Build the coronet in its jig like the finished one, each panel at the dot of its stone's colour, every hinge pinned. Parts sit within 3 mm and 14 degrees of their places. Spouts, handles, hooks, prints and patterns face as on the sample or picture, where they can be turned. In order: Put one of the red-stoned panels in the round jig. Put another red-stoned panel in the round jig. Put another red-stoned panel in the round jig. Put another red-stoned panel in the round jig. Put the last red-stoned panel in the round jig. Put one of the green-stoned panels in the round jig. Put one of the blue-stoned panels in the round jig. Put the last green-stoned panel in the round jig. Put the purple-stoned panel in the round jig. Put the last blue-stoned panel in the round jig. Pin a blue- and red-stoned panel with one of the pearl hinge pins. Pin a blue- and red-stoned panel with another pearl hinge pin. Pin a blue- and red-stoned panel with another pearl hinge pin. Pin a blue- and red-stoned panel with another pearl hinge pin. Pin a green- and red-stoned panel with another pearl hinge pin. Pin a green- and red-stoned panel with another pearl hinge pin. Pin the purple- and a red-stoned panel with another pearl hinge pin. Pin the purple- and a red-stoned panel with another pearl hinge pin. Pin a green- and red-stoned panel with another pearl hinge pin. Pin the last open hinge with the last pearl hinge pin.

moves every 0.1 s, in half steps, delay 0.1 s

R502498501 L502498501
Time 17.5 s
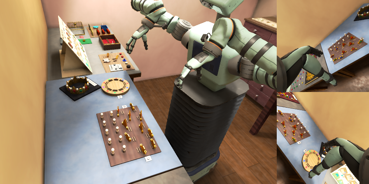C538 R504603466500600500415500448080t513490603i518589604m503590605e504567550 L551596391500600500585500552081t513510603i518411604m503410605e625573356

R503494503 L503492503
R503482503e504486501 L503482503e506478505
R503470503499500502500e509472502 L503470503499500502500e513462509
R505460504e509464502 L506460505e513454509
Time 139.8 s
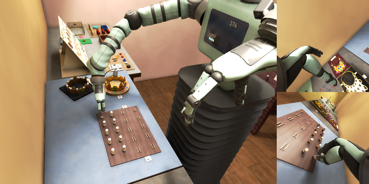C538 R467645409500600500518500402002t513532604i520546606m505547605e497571487 L532549303500600500594500535081t513510603i518411604m503410605e625523299

R515464590498424499500e503498534
R514480591498414499500e502502513
R514488585498412499500e503512497
R513494580498412499500
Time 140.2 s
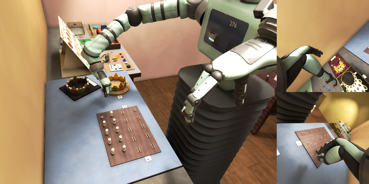C538 R470640428500600498571499430002t513532604i520546606m505547605e498571492 L532549303500600500594500535081t513510603i518411604m503410605e625524299

R516498577500412497500
R514498575500412497500
R514498575500412497500
R514498575501412498500
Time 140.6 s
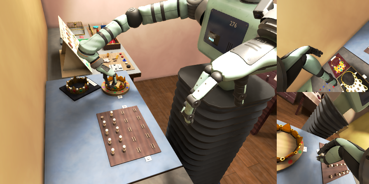C538 R473640444502600498599497488002t513532604i520546606m505547605e498572491 L532549303500600500594500535081t513510603i518411604m503410605e625524299

R514498575501412498500
R513498577503412497500
R515500581503412497500e501486530
R515502587501412498500e506486548
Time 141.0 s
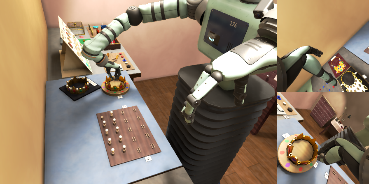C538 R476640461504600500585497552002t513532604i520546606m505547605e498569496 L532549303500600500594500535081t513510603i518411604m503410605e625524299

R517504591501414498500
R518508587503426500500
R514512575503444500500
R510520550501468498500
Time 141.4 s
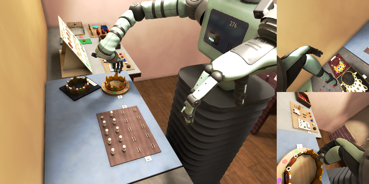C538 R479642479503600503545496589002t513532604i520546606m505547605e503569511 L532549303500600500594500535081t513510603i518411604m503410605e625524299

R505524522501488498500
R502516507
hold
R503498500500500500500
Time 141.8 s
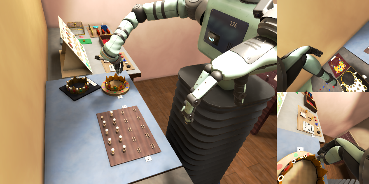C538 R479646482504600504540495592002t513532604i520546606m505547605e505572512 L532549303500600500594500535081t513510603i518411604m503410605e625524299

hold
hold
hold
hold
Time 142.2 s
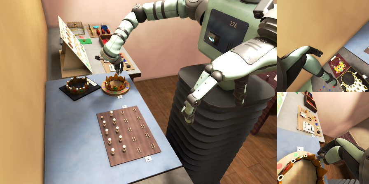C538 R479646482504600504540495592002t513532604i520546606m505547605e505572512 L532549303500600500594500535081t513510603i518411604m503410605e625524299

hold
hold
hold
hold
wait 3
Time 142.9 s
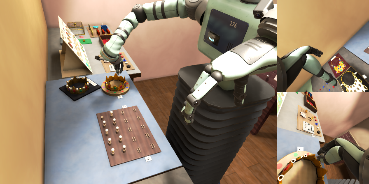C538 R479646482504600504540495592002t513532604i520546606m505547605e505572512 L532549303500600500594500535081t513510603i518411604m503410605e625524299

R500498500
hold
hold
hold
R500498500499500492500
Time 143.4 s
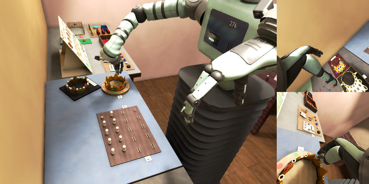C538 R479646482504600504540495592002t513532604i520546606m505547605e505572512 L532549303500600500594500535081t513510603i518411604m503410605e625524299

R498502499499500483500
R498508499
R500512500501500496500
R502512501
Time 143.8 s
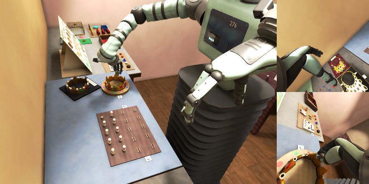C538 R479648481512599504539492592002t513532604i520546606m505547605e504574509 L532549303500600500594500535081t513510603i518411604m503410605e625524299

R502508501
hold
hold
hold
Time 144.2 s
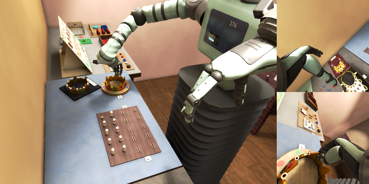C538 R479649481512599504539491591002t513532604i520546606m505547605e504575509 L532549303500600500594500535081t513510603i518411604m503410605e625524299

R502498501
hold
hold
R502500501
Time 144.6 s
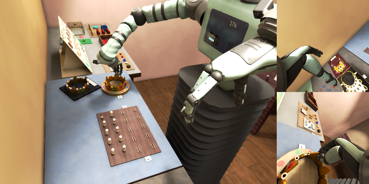C538 R479649481512599504539491591002t513532604i520546606m505547605e504575509 L532549303500600500594500535081t513510603i518411604m503410605e625524299

R503502503
Rt500499500i500501500m500501500
R502498501t500498500i500502500m500502500
Rt500497500i500503500m500503500
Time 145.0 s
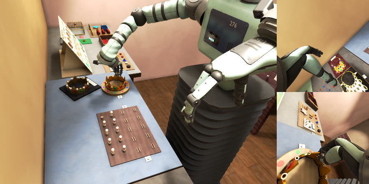C538 R479650481512599504539491591003t513532604i520547605m505548605e504576509 L532549303500600500594500535081t513510603i518411604m503410605e625524299

Rt500497500i500503500m500503500
Rt500492500i500508500m500507500
Rt500490500i500511500m500509500
Ri500509500
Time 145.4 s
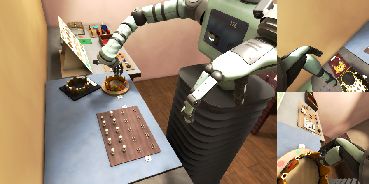C538 R479650481512599504539491591017t512525604i520555605m505555605e504576509 L532549303500600500594500535081t513510603i518411604m503410605e625524299

hold
Rm500502500
hold
hold
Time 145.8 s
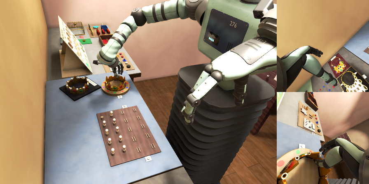C538 R479650481512599504539491591027t512520604i520559605m505559605e504576509 L532549303500600500594500535081t513510603i518411604m503410605e625524299

hold
hold
hold
hold
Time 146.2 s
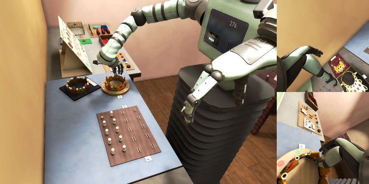C538 R479650481512599504539491591027t512520604i520560605m505559605e504576509 L532549303500600500594500535081t513510603i518411604m503410605e625524299

hold
R501482498
R502466491499504502500
R502462464499526502500
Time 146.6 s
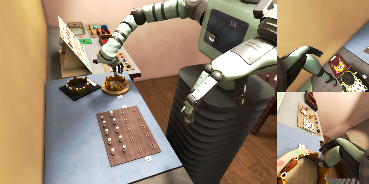C538 R479647480512599504541492591027t512520604i520560605m505559605e504573509 L532549303500600500594500535081t513510603i518411604m503410605e625524299

R499468436499552502500
R498476422500570503500
R501484419500580503500
R500490423499582504500
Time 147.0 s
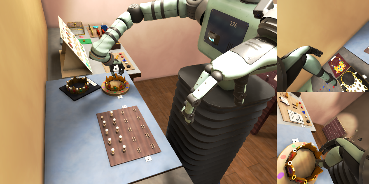C538 R478642464510599498579493561027t512520604i520560605m505559605e499569498 L532549303500600500594500535081t513510603i518411604m503410605e625524299

R500494429499582504500
R502496436500584503500
R502498436500584503500
R501498438502582504500
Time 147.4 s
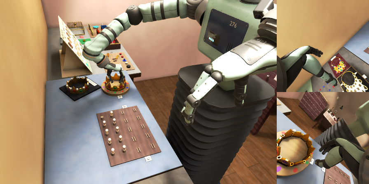C538 R478641448505600495600495502027t512520604i520560605m505559605e498571495 L532549303500600500594500535081t513510603i518411604m503410605e625524299

R501498438503582503500
R499498436502584501500
R501500435502584501500e506502521
R500500432502584501500e504498517
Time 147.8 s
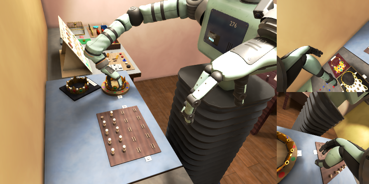C538 R478641434501600497581497442027t512520604i520560605m505559605e499572498 L532549303500600500594500535081t513510603i518411604m503410605e625524299

R500502432502584501500
R500508426502582501500
R501518422502580501500
R502528428500570500500
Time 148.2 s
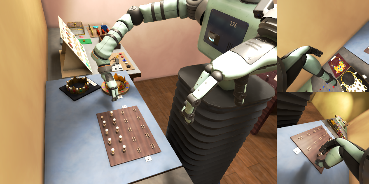C538 R477644417500600500532500405027t512520604i520560605m505559605e499571497 L532549303500600500594500535081t513510603i518411604m503410605e625524299

R501536440500554500500e491498458
R500534466499530502500e495504466
R502528489
R503518500
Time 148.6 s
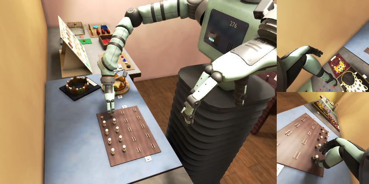C538 R477652408500600500506500400027t512520604i520560605m505559605e498573490 L532550302500600500594500535081t513510603i518411604m503410605e625524299

hold
R503498503500500500500
hold
hold
hold
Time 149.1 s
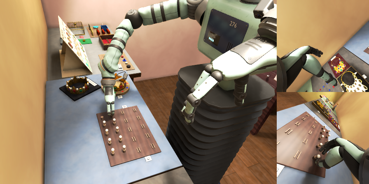C538 R477653408500600500506500400027t512520604i520560605m505559605e498573490 L532549303500600500594500535081t513510603i518411604m503410605e625524299

hold
hold
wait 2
R500508503t500501501i500497500m500498500
R502518504t500504501i500494500m500495500
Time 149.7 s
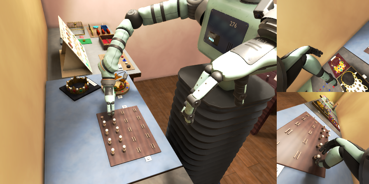C538 R477653408500600500506500400027t512520604i520559605m505559605e499574490 L532549303500600500594500535081t513510603i518411604m503410605e625524299

R503514503m500495500
R502506501t500506500i500494500m500495500
Rt500506500i500494500m500495500
Rt500506500i500494500m500495500
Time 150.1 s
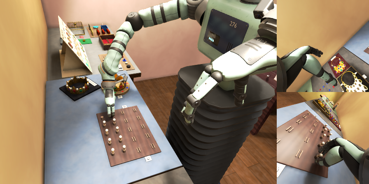C538 R477656408500600500506500400015t513525605i520553606m505554605e499576489 L532549303500600500594500535081t513510603i518411604m503410605e625524299

Rt500506500i500495500m500495500
Rt500503499i499498499m500498499
Rt500503499i499498499m500498499
Ri500499500m500498500
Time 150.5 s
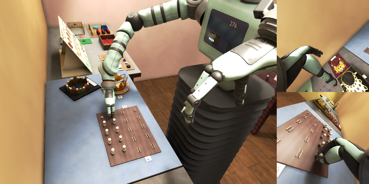C538 R477656408500600500506500400005t513531605i520547605m505549605e499576489 L532549303500600500594500535081t513510603i518411604m503410605e625524299

Ri500499500m500499500
Rt500502500
hold
R502496501
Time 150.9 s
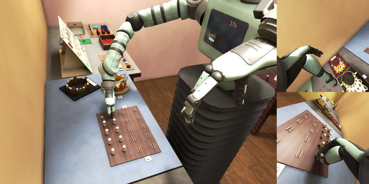C538 R477656408500600500506500400003t513532604i520547605m505548605e499576489 L532549303500600500594500535081t513510603i518411604m503410605e625524299

R502480501i500499500
R502460504500498500500
R503436515500490500500m500499500
R505422531499476502500
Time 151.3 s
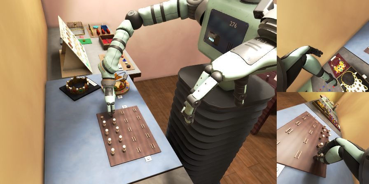C538 R477650409500600500508500400003t513532605i520547605m505548605e498571492 L532549303500600500594500535081t513510603i518411604m503410605e625524299

R510430559499452502500
R512444584497428500500
R513464593496416499500e506496529
R511480591496412499500e504494514
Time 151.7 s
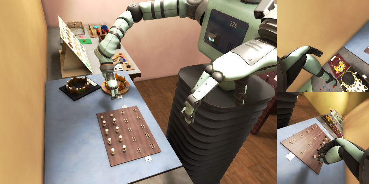C538 R479637423499600498547499412002t513532605i520546605m505548605e500567502 L532549303500600500594500535081t513510603i518411604m503410605e625524299

R511488586498412499500
R512494584498412499500
R512498581497412497500
R512498581498412496500
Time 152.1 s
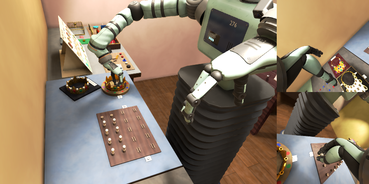C538 R481635441501600495591497460002t513532605i520546605m505548605e500567503 L532549303500600500594500535081t513510603i518411604m503410605e625523299

R512500584500412497500
R512502587500410497500e497488503
R513508593500412497500e503488515
R513514595500416497500
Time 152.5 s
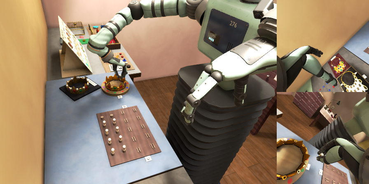C538 R484636460506600496597495525002t513532605i520546605m505548605e500565506 L532549303500600500594500535081t513510603i518411604m503410605e625524299

R512524587503430497500
R511536570503448497500
R507538541501472498500
R503532515
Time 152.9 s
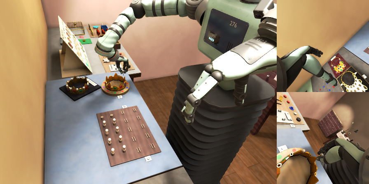C538 R486642476509600500576494565002t513532605i520546605m505548605e503568511 L532549303500600500594500535081t513510603i518411604m503410605e625524299

R502518504
hold
hold
hold
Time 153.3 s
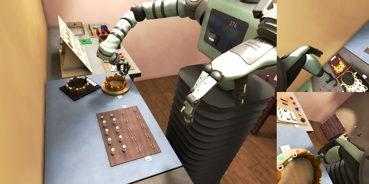C538 R486646477509600500575493566002t513532605i520546605m505548605e504570511 L532549303500600500594500535081t513510603i518411604m503410605e625524299

hold
R504500501502500507500
R504502501502500513500
R503506500
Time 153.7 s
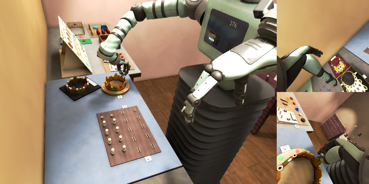C538 R486646477505600501575495566002t513532605i520546605m505548605e504570512 L532549303500600500594500535081t513510603i518411604m503410605e625524299

R502512501500500503500
R502516501
R502516501
R503508500
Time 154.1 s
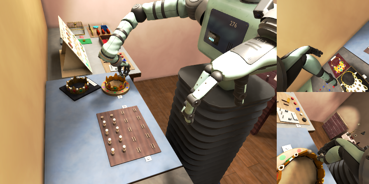C538 R486650477503600501575497566002t513532605i520546605m505548605e505573511 L532549303500600500594500535081t513510603i518411604m503410605e625524299

hold
R502498501
hold
hold
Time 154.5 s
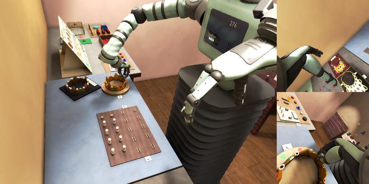C538 R486651477503600501575497566002t513532605i520546605m505548605e505573511 L532549303500600500594500535081t513510603i518411604m503410605e625524299

R502500501t500501500
R502502501t500501500
Rt500499500i500501500m500501500
Rt500498500i500502500m500502500
Rt500498500i500503500m500503500
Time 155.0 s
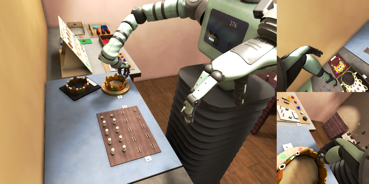C538 R486651477503600501575497566003t513531605i520547605m505548605e505574511 L532549303500600500594500535081t513510603i518411604m503410605e625524299

Rt500497500i500504500m500503500
Rt500492500i500508500m500508500
R502498501t500490500i500510500m500509500
hold
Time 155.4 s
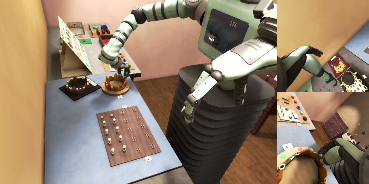C538 R486651477503600501575497566015t512526605i520553605m505554605e505574511 L532549303500600500594500535081t513510603i518411604m503410605e625524299

hold
hold
hold
R502480501
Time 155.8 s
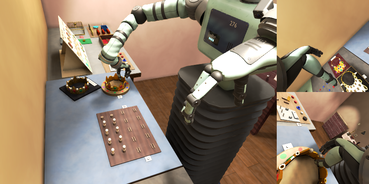C538 R486651477503600501575497566026t512520605i520559605m505559605e505574511 L532549303500600500594500535081t513510603i518411604m503410605e625524299

R500464494500502500500
R496456470500518500500
R491456443500536500500
R487466420499554502500
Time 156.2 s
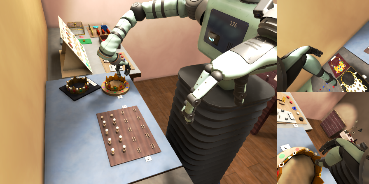C538 R485643470503600501583497555027t512520605i520559605m505559605e502568508 L532549303500600500594500535081t513510603i518411604m503410605e625524299

R484478405499570502500
R484488405500578500500
R486492409500582500500
R486494412499582502500
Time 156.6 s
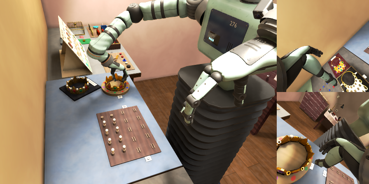C538 R481640449503600500600497501027t512520605i520559605m505559605e499569498 L532549303500600500594500535081t513510603i518411604m503410605e625524299

R487496417497582503500
R487498420500584503500
R487500420499582502500
R487500417499582502500e501504496
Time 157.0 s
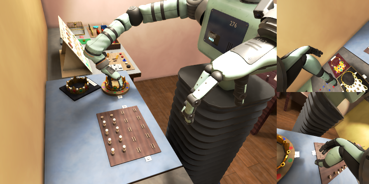C538 R478640431501600500582499443027t512520605i520559605m505559605e499572495 L532549303500600500594500535081t513510603i518411604m503410605e625524299

R485500416499582502500e498498493
R485500413500582503500
R486504409500582503500
R486512406497580503500
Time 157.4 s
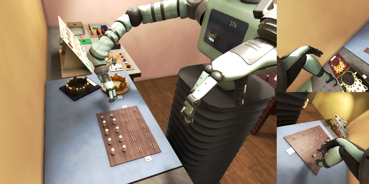C538 R474641411501600501532501405027t512520605i520559605m505559605e498571491 L532549303500600500594500535081t513510603i518411604m503410605e625524299

R484522408497572503500
R489534424499556502500
R493542447499538502500e501504438
R497540473497520503500
